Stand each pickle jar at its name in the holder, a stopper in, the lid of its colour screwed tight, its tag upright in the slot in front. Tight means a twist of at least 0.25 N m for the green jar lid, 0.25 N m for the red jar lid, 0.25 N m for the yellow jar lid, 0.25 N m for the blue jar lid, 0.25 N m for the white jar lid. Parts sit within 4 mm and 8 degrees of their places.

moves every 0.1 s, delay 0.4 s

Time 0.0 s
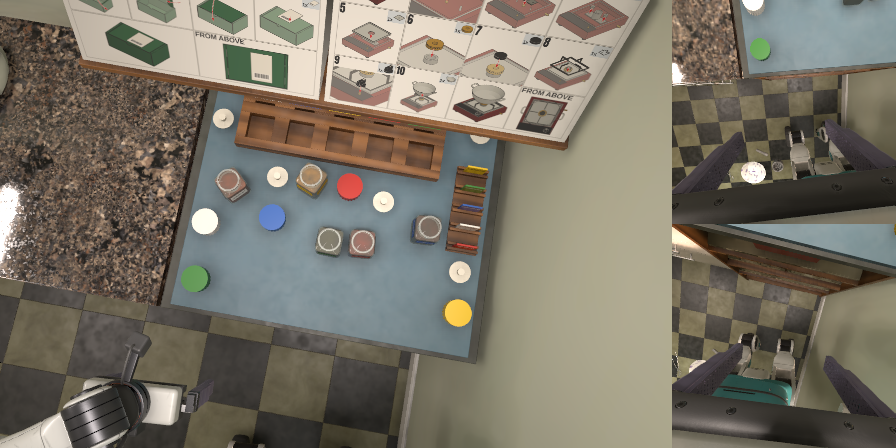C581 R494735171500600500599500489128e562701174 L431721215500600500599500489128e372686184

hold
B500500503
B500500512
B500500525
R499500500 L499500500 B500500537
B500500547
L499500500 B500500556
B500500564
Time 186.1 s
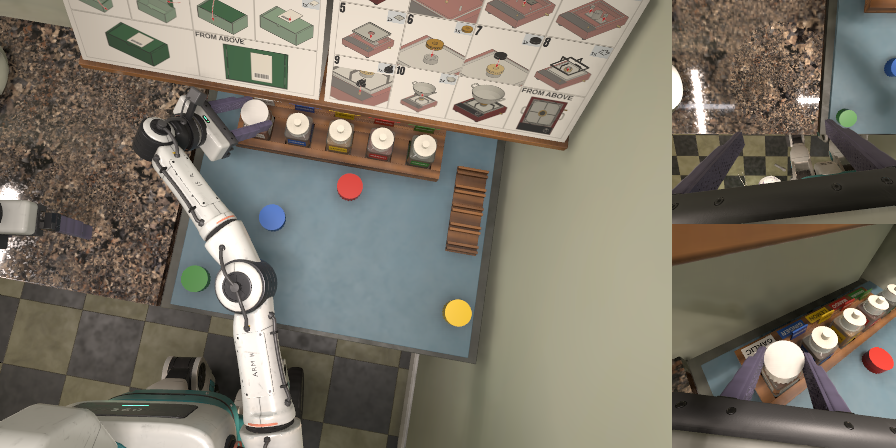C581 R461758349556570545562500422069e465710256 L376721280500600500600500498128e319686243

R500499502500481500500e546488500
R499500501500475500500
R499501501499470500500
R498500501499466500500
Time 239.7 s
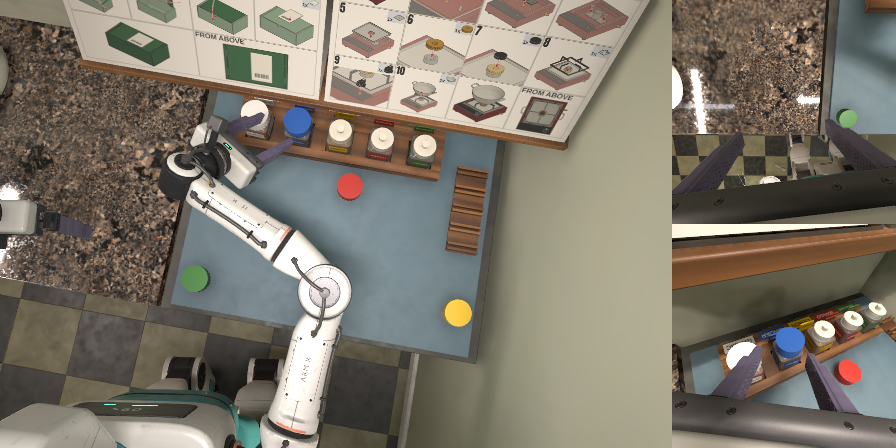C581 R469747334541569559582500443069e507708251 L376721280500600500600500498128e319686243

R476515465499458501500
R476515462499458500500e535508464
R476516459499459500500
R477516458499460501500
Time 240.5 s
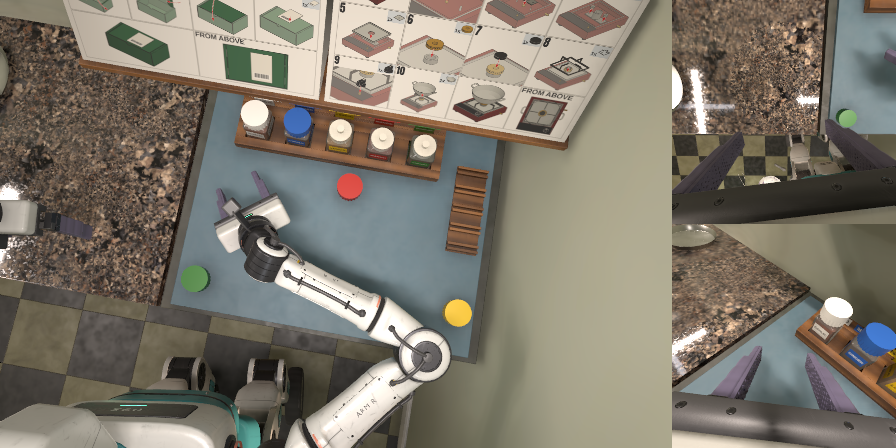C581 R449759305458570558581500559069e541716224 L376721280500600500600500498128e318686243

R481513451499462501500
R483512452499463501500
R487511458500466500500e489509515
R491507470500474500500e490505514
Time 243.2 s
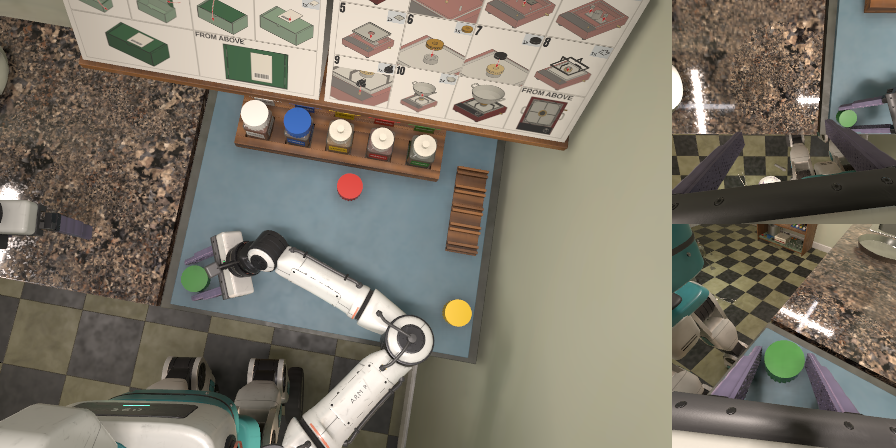C581 R423780261430569483476500597068e534730232 L376721280500600500600500498128e319686243

R500500500500500500490
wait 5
R500496500
R500491501500501500500
R503481505500504500500
R509472511500508500500
R519466520500515500500e514480486
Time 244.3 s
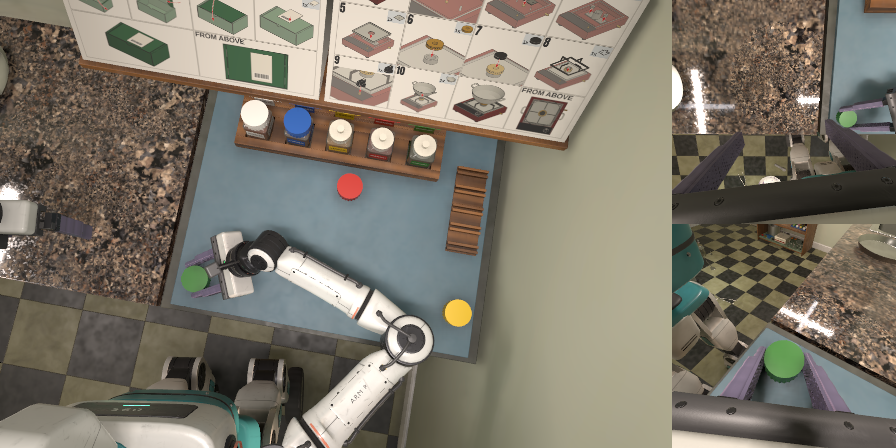C581 R423780261430569483476500597057e534729232 L376721280500600500600500498128e318686243

R528463528500521500500
R535466531500524500500
R540471532500523500500
R544475533500522500500
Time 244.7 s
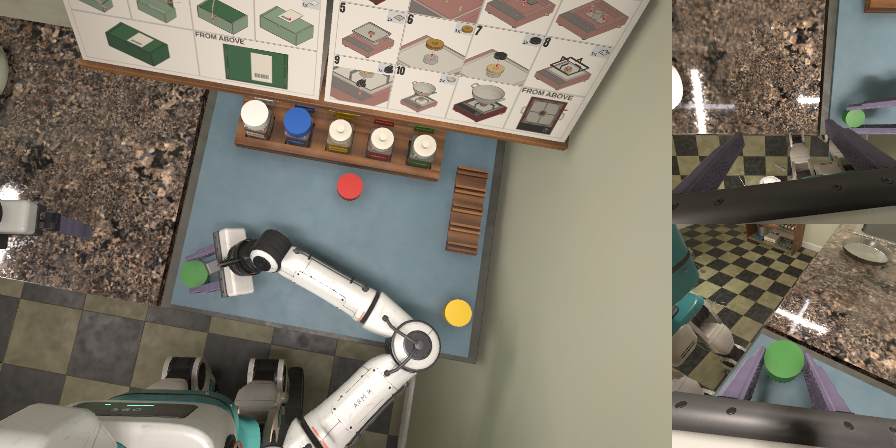C581 R428768266429570493490500599057e538724228 L376721280500600500600500498128e318686243

R548478533500521500500
R550482533500520500500
R551485532500520500500e508493479
R552488531500519500500e507493482
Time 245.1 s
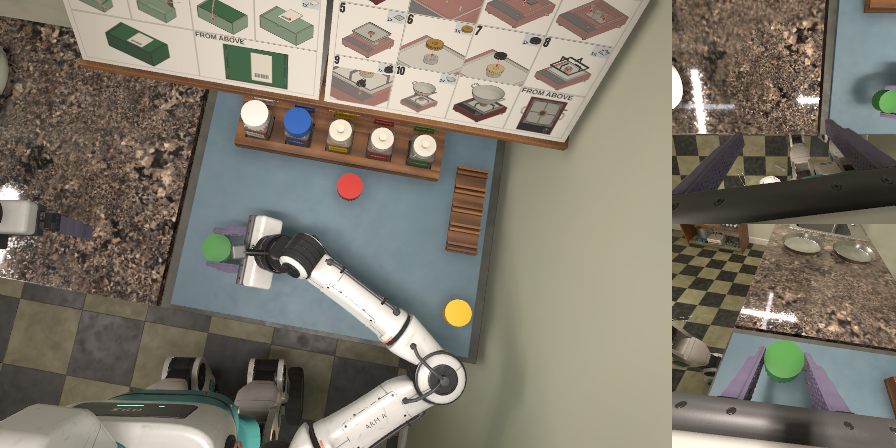C581 R445755280430570518525500597057e546718216 L376721280500600500600500498128e318686243

R554490531500518499500
R555493530500517499500
R555494530500516500500
R556496529500515500500
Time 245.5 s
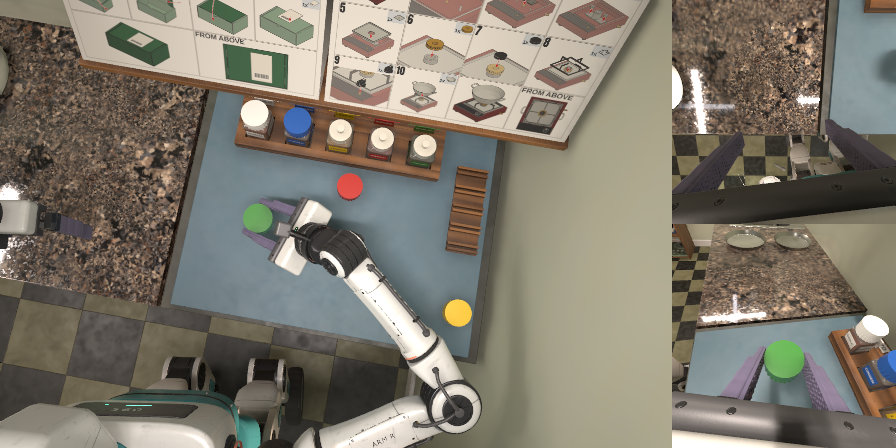C581 R468748294438569538553501585057e550715207 L376721280500600500600500498128e319686243

R556498528500515499500
R556500528500514499500
R556501527501514500500
R556503527501513500500e498498505
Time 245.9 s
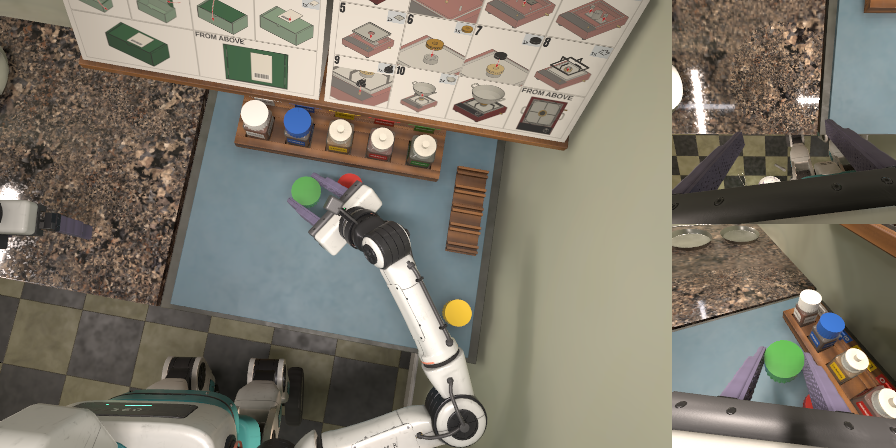C581 R492745307449570551572501570057e551715204 L376721280500600500600500498128e319686243

R556504527500512499500e496497509
R555504526500511499500e494498515
R554506525500509499500e492500517
R549506522501507499500
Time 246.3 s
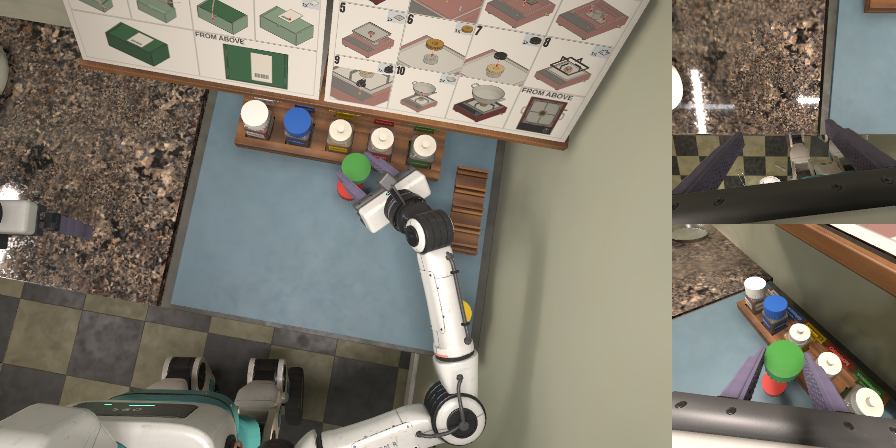C581 R517746319461569560584501554057e550715205 L376721280500600500600500498128e318686243

R540506518
R528505512500502499500
R516503508
R506500504
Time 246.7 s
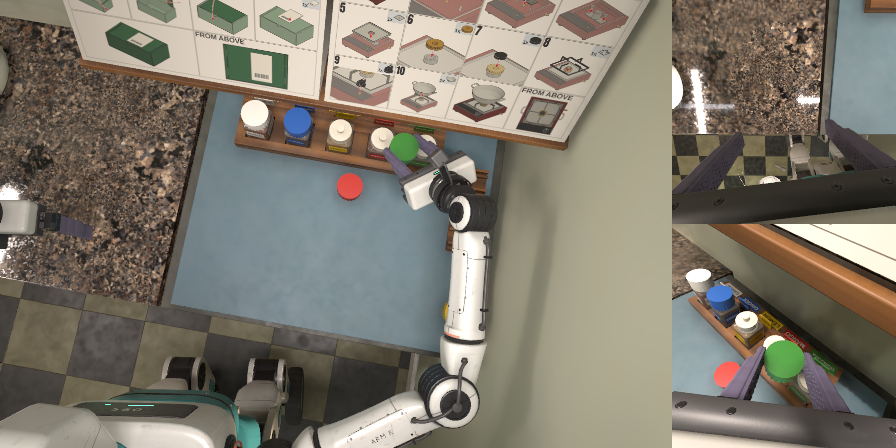C581 R541748330469570565591501542057e547715214 L376721280500600500600500498128e318686243

hold
hold
R500500500
R500501500
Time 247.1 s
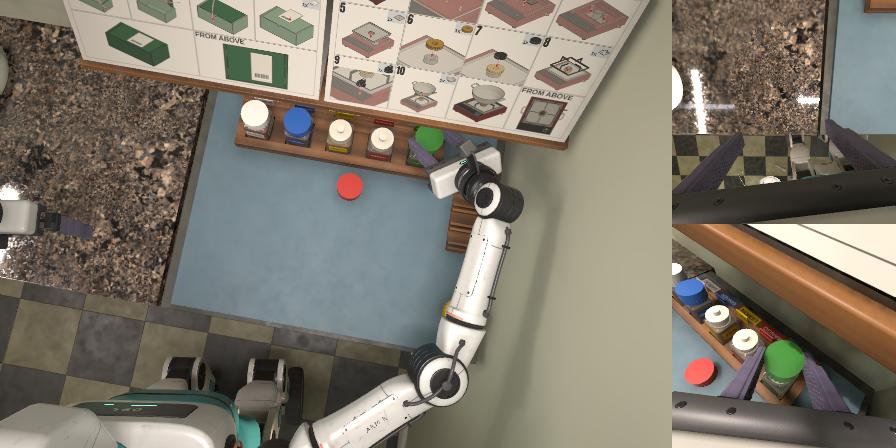C581 R549749334471570565591501541057e544715220 L376721280500600500600500498128e318686243

R499504499501500501500
R499508499
R500510499501500500500
R500512500
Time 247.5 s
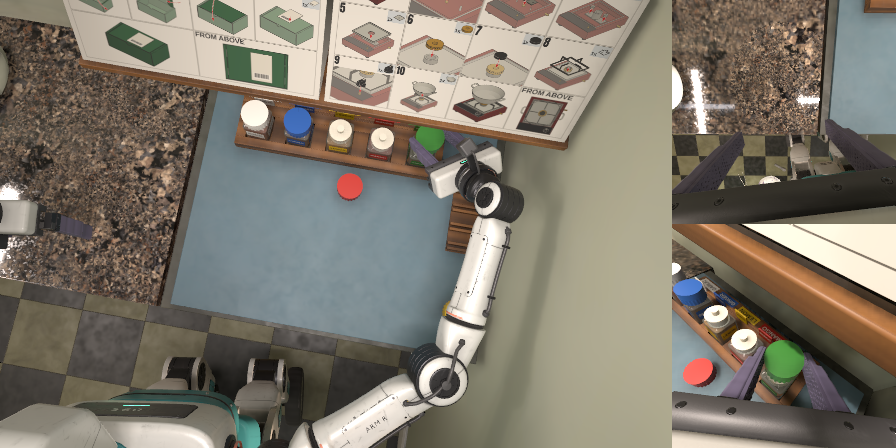C581 R549749333471570565591500540057e544715220 L376721280500600500600500498128e318686243

R500511500
R500511500
R500508500
R500504500
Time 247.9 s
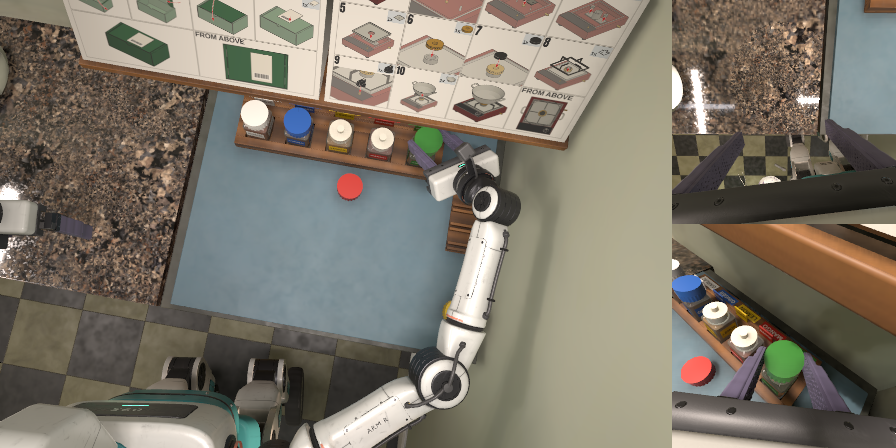C581 R549754333471569566591500540057e545717218 L376721280500600500600500498128e318686243

R500502500500504500500
R501502500500510500500
R502503500500520500500
R502503500499527500500e509492481 Le500500500
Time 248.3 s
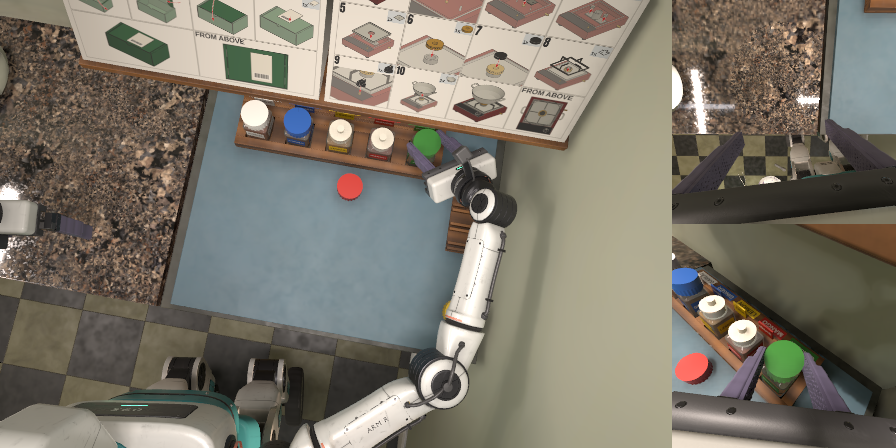C581 R549757333471569566591500540057e545718218 L376721280500600500600500498128e318686243

R502503500499529501500
R502503500500530501500
R502504500500531501500
R502504500499533501500
